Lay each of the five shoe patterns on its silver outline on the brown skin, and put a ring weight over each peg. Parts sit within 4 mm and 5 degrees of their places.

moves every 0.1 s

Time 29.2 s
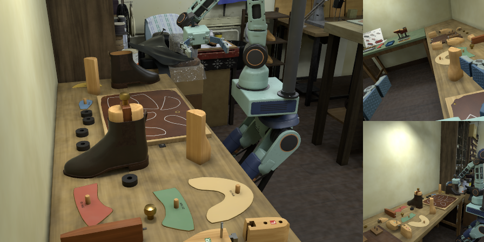C525 R527588598529523407404503470138e573515655

hold
R500498500
R500493500e500493500
R500486500e499485500
R500479500e500480500
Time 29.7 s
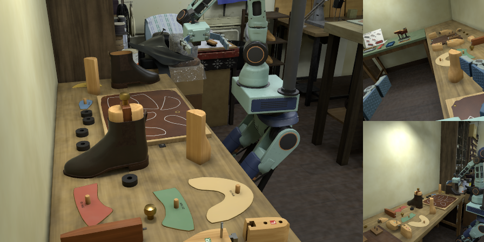C525 R527583598529523407405503470138e573512655

R500474500e504479499
R500475500e504479499
R500479500e501480500
R500480500e499480500
R500481500e499480500
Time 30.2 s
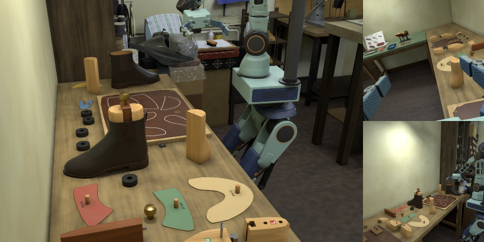C525 R527571598529523407405503470138e574500654

R500481500e499480500
R500481500e499480500
R500480500e499480500
R500480500e500479500
R500480500e499480500
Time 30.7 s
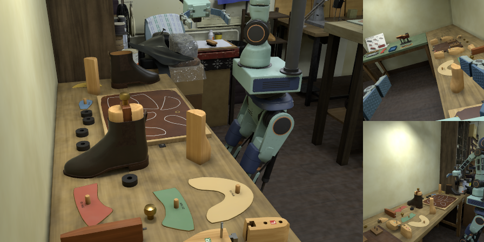C525 R527560598529523407404503471138e574489654

R500482500e498480501
R500488500e494481501
R500495500e495489501
hold
hold
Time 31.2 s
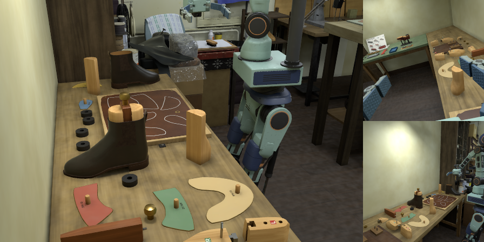C525 R527556598529523407405503470138e572482655

hold
R500499500
R499499499500500500460
R494500490502499501460
R487502479504497501460
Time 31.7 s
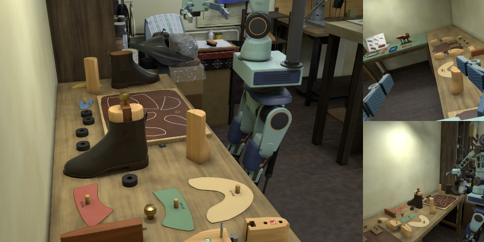C525 R526556596530525408405502469123e572482654

R481505466505496502460
R478509457506495503460
R481513452507495503460
R485516451507496503460
R489518451506496504500
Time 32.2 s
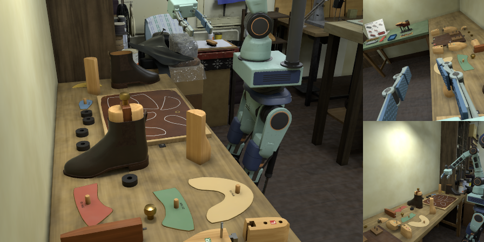C525 R516562572538537415409503460051e559485652

R492520451506496504500
R496523451506497504500
R500525452506497504500
R503527453506496504500
R505529453506496504500
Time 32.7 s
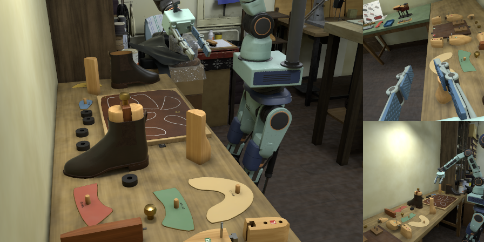C525 R515575546543549424412502452048e544491643

R507530454506497504500
R510530456505497504500
R512531458505496504500
R512532458505496505500
R514533459505496505500
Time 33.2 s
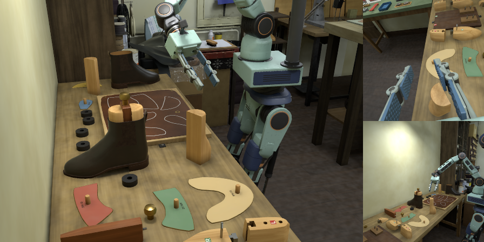C525 R520592522545559433417501444048e534500627

R516534461506496505500
R517536462506496505500
R518537463505496505500
R519538464505496505500
R519538465505496505500
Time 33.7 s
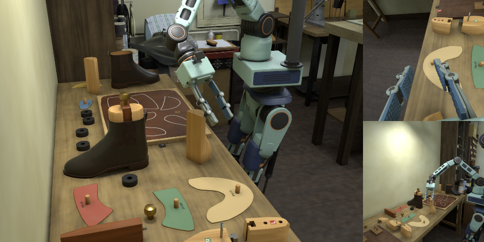C525 R529610503546568443422501438048e531513607

R518539467505495506500
R516540468506495506500
R513538472506495506500
R508535477505495506500
R503527484503496505500
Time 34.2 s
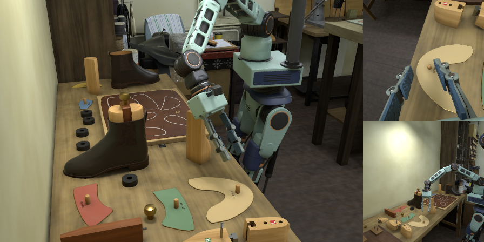C525 R536632486544579457429501429048e536531587

R499518491502498504500
R498508496
R499503499500500501500
hold
hold
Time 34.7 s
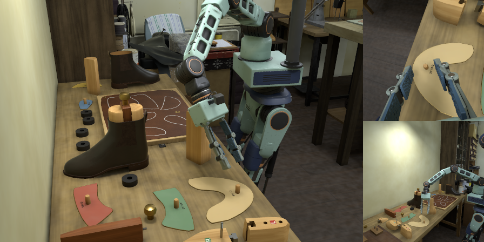C525 R536635485542581459430500429048e537536584

R503506497
R507514493
R509523491500499500500
R509528491
R506528494
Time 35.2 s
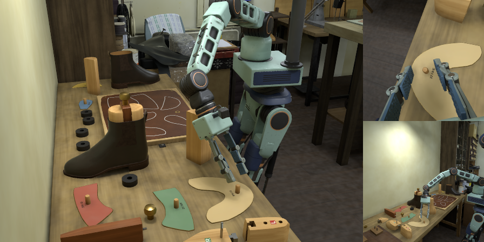C525 R540646481542581459431500428048e538543580

R504524497
R501517498500500500500
R501512500
hold
R500501500
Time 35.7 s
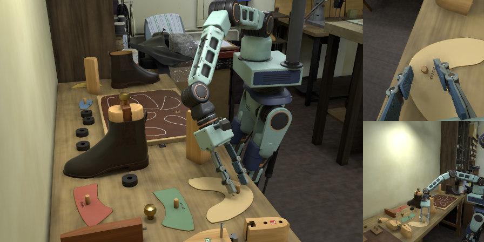C525 R540653480542581460431500428048e538549578

hold
hold
R500500500500500500460
R500499500500500500460
R500500500500500500460
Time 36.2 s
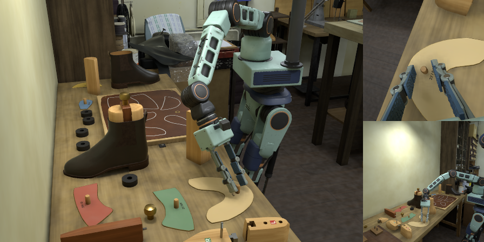C525 R540653480542581459431500428030e538549578

R500500500500500500463
hold
hold
R499497500
R496486497500501500500
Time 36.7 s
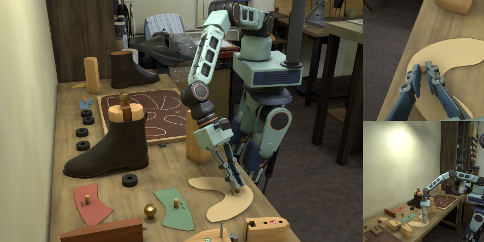C525 R540652480543581460431500428013e538549578

R491472494500502500500
R487456493500504500500
R485446495500505500500
R483440500499507500500
R484442506499509499500
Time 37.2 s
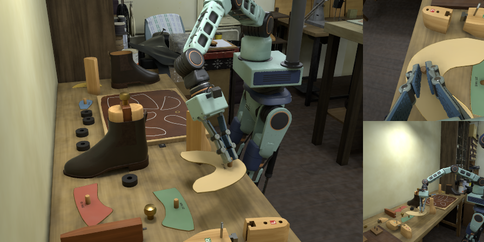C525 R532625478538581454424500435013e539536582

R484443514500512499500
R483446522500514499500
R483451531499516499500
R482458538499518500500
R481467543500520500500
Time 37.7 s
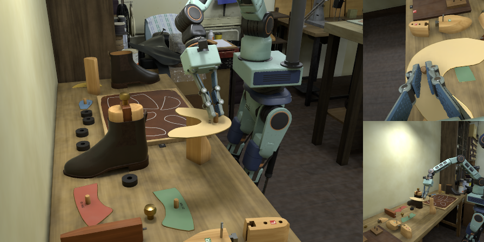C525 R523599494523579443408499462013e545509601

R482476544500520499500
R480484544500521499500
R480491544500521500500
R480497543500521500500
R479501541500521500500
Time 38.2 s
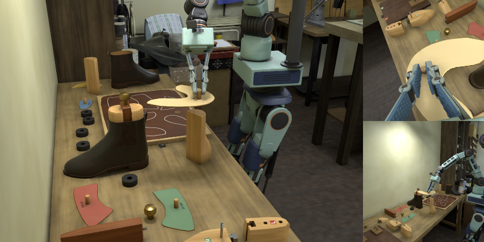C525 R513593518499578437400500501013e555492620

R477505540500521500500
R478508538500521500500
R478512536500521500500
R478513534501521500500
R477515533501521500500
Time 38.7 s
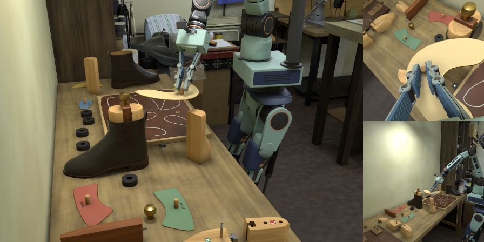C525 R501598538475578442408501540013e561488630

R477517531500521500500
R477519530500521501500
R477520529501521500500
R478520526500521500500e483505501
R479520524500521500500e481507499
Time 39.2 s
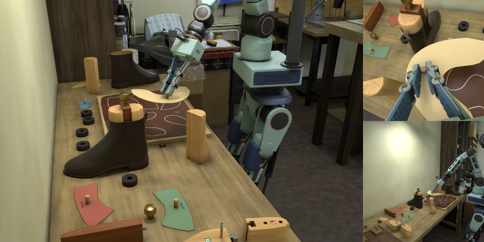C525 R488608553454577456431500573013e556488632

R478520524500522500500e483508493
R479520521501521500500e485509487
R480520519501521500500
R480520517500522500500
R481519516500522500500
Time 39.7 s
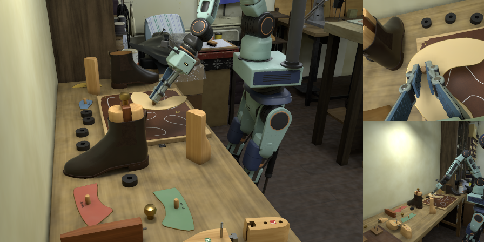C525 R477619564441578478466501594013e547494625

R482518514501521500500
R483518513501521499500
R484518512500521499500
R484516511500521499500
R485515509500521500500
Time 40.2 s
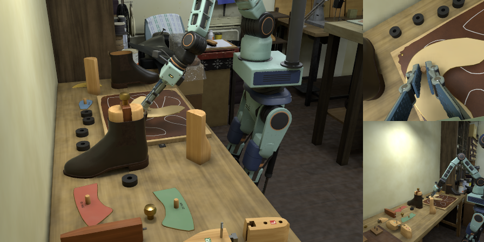C525 R468628571439579503505500600013e538503616

R486514507500521500500
R488514506500521499500
R489512506500520499500
R489511505500520499500
R490511505499521499500
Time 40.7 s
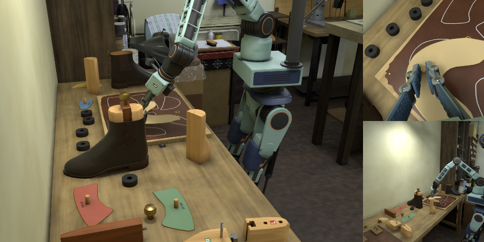C525 R461635574446580527544500590013e530514608

R490511504499521499500
R489511505499519500500
R489512505500516500500
R488511505500511500500
R489509504500506500500
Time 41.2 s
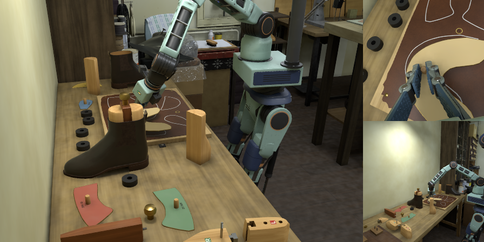C525 R455642576457581540568500573013e522527603

R494506503499503500500
R498502501
hold
hold
R496503503501500500500
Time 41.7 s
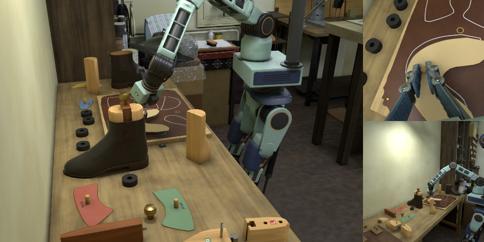C525 R454643577457581541569500572013e521528603

R492505506
R490508507
R491509507500500501500
R495508504
R499505501
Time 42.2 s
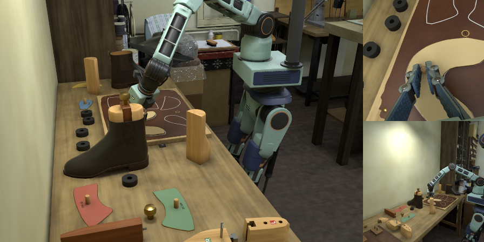C525 R450647580457580541569500572013e519531603

hold
R500501500
hold
hold
R500500500500500500535
hold
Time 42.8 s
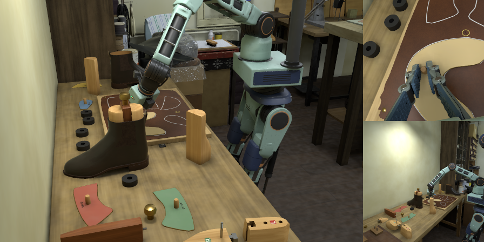C525 R450647580457580541569500572015e519532603

hold
hold
hold
hold
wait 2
R500487500
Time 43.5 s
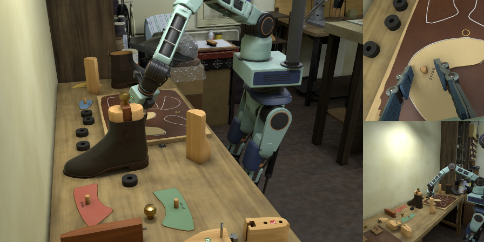C525 R450647580457580541569500572048e519532603

R498475502500498500500
R489471515500492500500
R479475529501486500500
R473482537501483501500
R472488538500482501500
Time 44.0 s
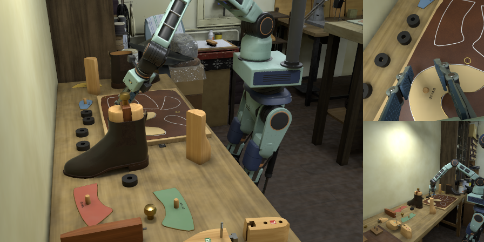C525 R442635591450580533555500583048e521519614

R472492538500481500500
R471493538500481500500
R472495537500481501500
R472496537500481501500
R472497538500482501500
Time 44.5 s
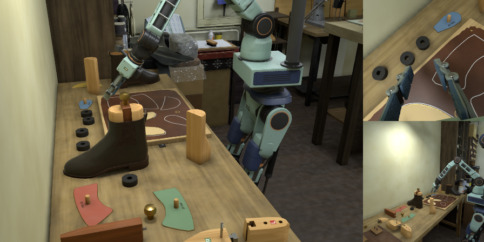C525 R427631611440579513522500598048e520511631

R471498539500482501500
R472499538500481501500
R472499537500481501500
R473501537500481500500
R472502538500481501500
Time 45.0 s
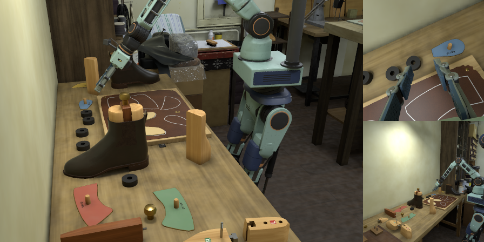C525 R413631632439579492487500599048e515512648

R471504537499481501500
R470505538499482501500
R474508533499483501500
R478511529500485501500
R485511521500490501500
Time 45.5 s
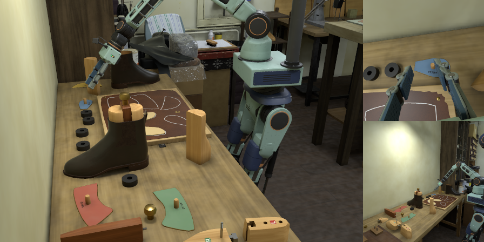C525 R399635652444578472455500589048e506525667

R492510511499495501500
R496506504500498501500
hold
R500500500
hold
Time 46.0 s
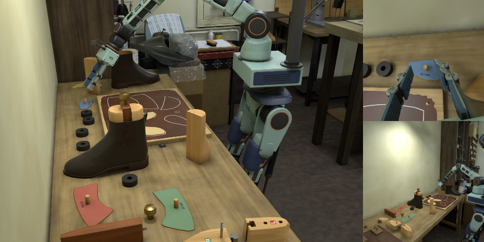C525 R397638654445578469451500587048e504530670

R499501500
R496506498499500500500
R492512495
R490519494500499500500
R490524494
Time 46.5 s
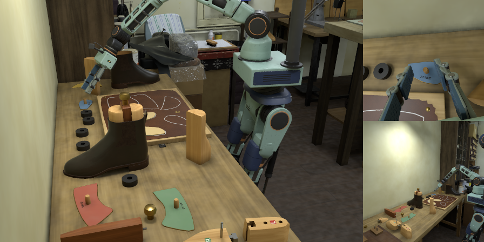C525 R394643653446578469450500587048e501535669

R494524496
R497520498
R498515500
R500511500
R500505500
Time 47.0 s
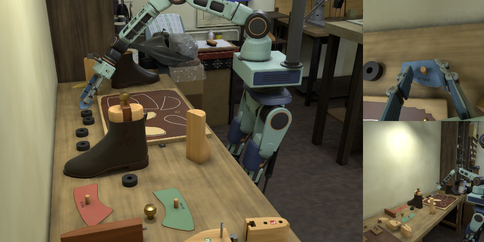C525 R392653652445578469450500587048e498543670

hold
hold
R500500500500500500460
R500500500500500500460
R500500500500500500460
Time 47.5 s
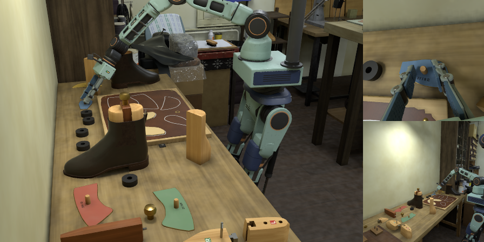C525 R392653652445578469450500587029e498543670

R500500499500500500464
hold
hold
hold
hold
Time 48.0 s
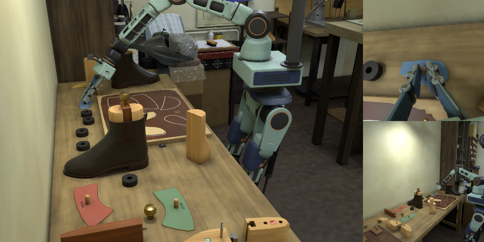C525 R392654652445578469450500587012e498543670

R501493499
R504482497500499500500
R512471491500496500500
R523466482500492500500
R533470476500490500500
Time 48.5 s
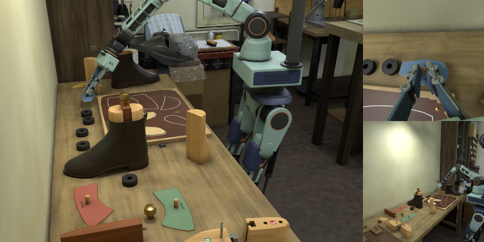C525 R399641646447577465444499583012e502533670

R540477473500489499500
R543484472499488499500
R546489471499488499500
R548493473500488499500
R549495474500488499500
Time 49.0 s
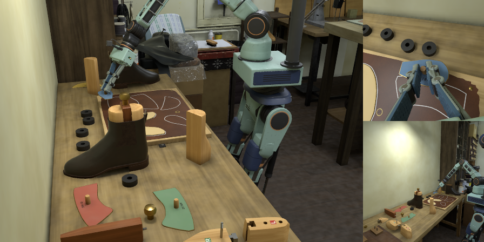C525 R423634631456577455428499569012e513517673

R550497475500488499500
R550499476499489499500
R550500478499489499500
R551502479500489500500
R551503480500490500500
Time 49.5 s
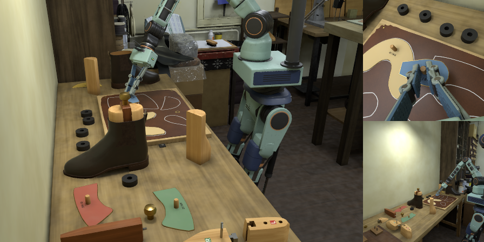C525 R451633618466577447415499553012e522510680

R552504480500490499500
R552505481500490499500
R552506481499491499500
R553508483499491499500
R552509484500491499500
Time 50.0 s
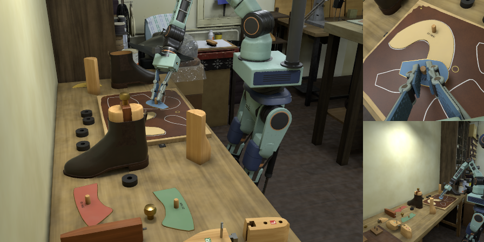C525 R479637608476578442408500539012e526513694

R548510485500492500500
R543512487499493500500
R533512490499495500500
R521511493500496499500
R511508496
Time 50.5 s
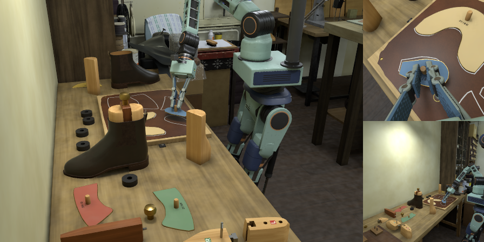C525 R497642602482578440404500529012e525531710

hold
hold
hold
hold
R500504495
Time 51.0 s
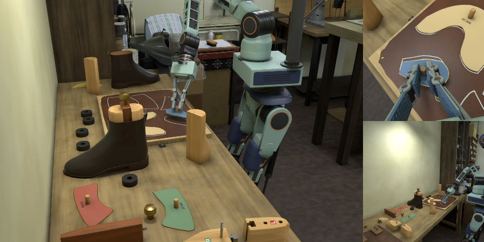C525 R497643602482578440404500529012e524532710

R500508491
R499511489500499501500
R499511490
R500509494
R500505498
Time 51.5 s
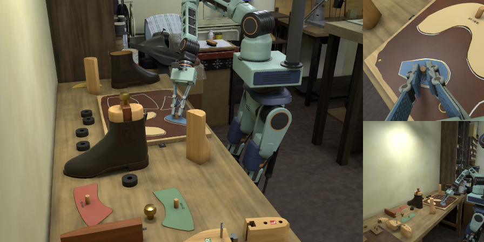C525 R497648597482578440404500528012e519543711

R500502500
hold
hold
R500501500500500500535
hold
hold
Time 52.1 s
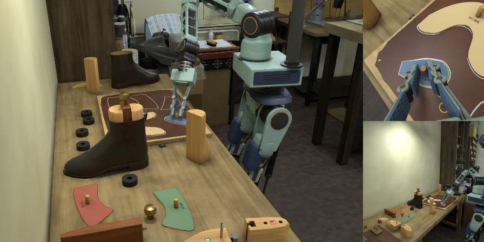C525 R497649597482577439404500528024e518544711

hold
hold
hold
hold
hold
R500488500
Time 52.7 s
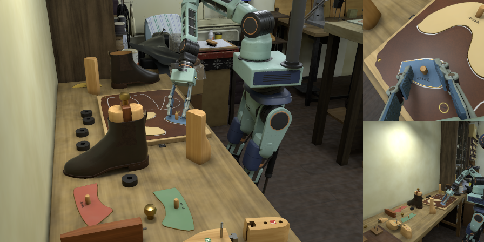C525 R497648597482577439404500528048e518544711

R500474500
R500461497
R500454492500501500500
R499455484
R499461479500501500500
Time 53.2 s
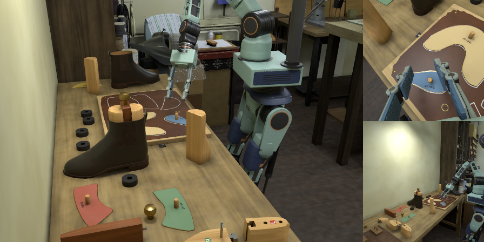C525 R497626593481578440404500529048e529513697

R497464471500502500500
R497466464499503500500
R497469458499503500500
R497473454499504500500
R498478450499504501500
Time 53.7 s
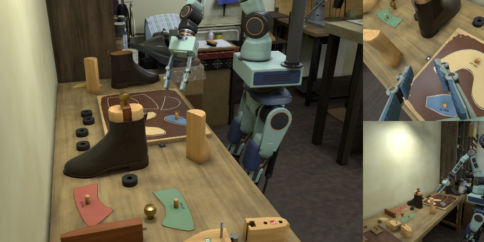C525 R495610571478577440406500535048e544491663

R497483450499504501500
R497487452499504500500
R499491454500504500500
R500493457500504501500e505501464
R500495459499504501500e503503468
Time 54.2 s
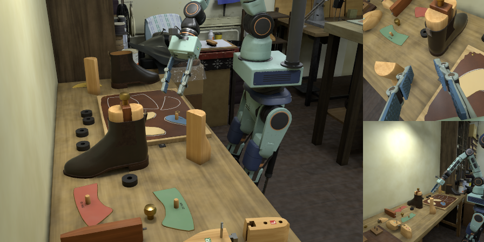C525 R494605547473577442409500542048e547490642

R500498461499504500500e506504465
R502499460500503500500e512505462
R503500459500504501500e515507460
R503502459499505501500e518509458
R503504457499505500500
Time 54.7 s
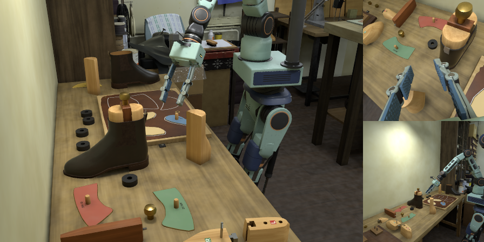C525 R494605525468576444413500549048e553493621

R504507453499505500500
R506509449499505501500
R506512450499505501500
R508515449499506501500
R508519450499506501500
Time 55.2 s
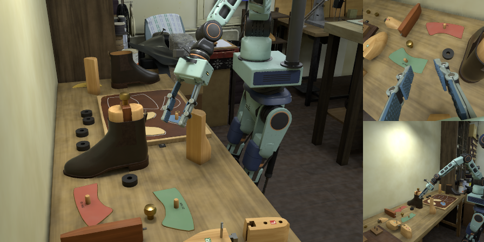C525 R497611498463576446418500557048e569506593

R510522451499505501500
R508525455499506501500
R509530458499506501500
R510535461499505501500e524559468
R508538468499504500500e520560474
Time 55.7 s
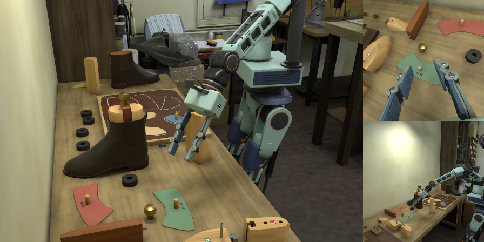C525 R502626475457575450424499565048e584535571

R507538476499503500500e511551482
R504533485499503500500e504538489
R501523493e503525494
R500513498e502515496
hold
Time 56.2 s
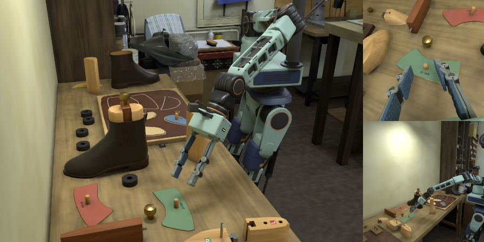C525 R503638469455575451426500567048e588554565

hold
hold
hold
R499501499
R496505496
R492511492500499500500
